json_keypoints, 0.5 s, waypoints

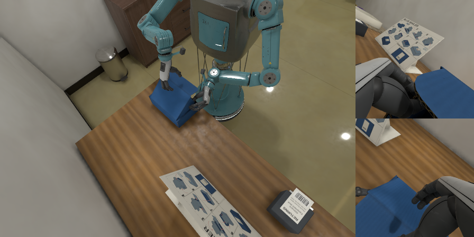R 501 30 213, -32 20 -93, 95 2 -32, 66, tips 16 6 125, 21 88 126, 4 87 125. L 517 135 100, 86 -45 -25, -47 -88 -6, 0, tips 16 -38 124, 21 -53 126, 4 -52 126. Base. Camera 886 517 960, -27 -40 -88, -64 75 -14
{"right": {"points": [539.1, 6.3, 324.3, 460.1, 29.7, 227.0, 541.3, 31.3, 199.3], "thumb": [15.6, 6.4, 124.6], "index": [20.9, 87.5, 125.6], "middle": [4.0, 86.9, 125.4]}, "left": {"points": [413.9, 189.2, 129.6, 512.3, 126.7, 99.3, 521.8, 144.2, 100.4], "thumb": [15.8, -37.6, 124.3], "index": [20.8, -53.1, 126.4], "middle": [3.8, -51.7, 125.5]}, "base": [0.0, 0.0, 0.000]}

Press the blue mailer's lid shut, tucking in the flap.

{"right": {"points": [498.3, 3.3, 300.5, 439.2, 32.8, 191.4, 524.3, 26.1, 177.8], "thumb": [15.1, 6.0, 124.9], "index": [20.9, 87.5, 125.9], "middle": [4.0, 87.1, 125.4]}, "left": {"points": [413.9, 189.1, 127.6, 512.0, 126.4, 97.0, 521.5, 144.0, 98.0], "thumb": [15.5, -50.9, 119.8], "index": [19.6, -39.7, 121.2], "middle": [4.0, -48.5, 124.2]}, "base": [0.0, 0.3, 0.000]}
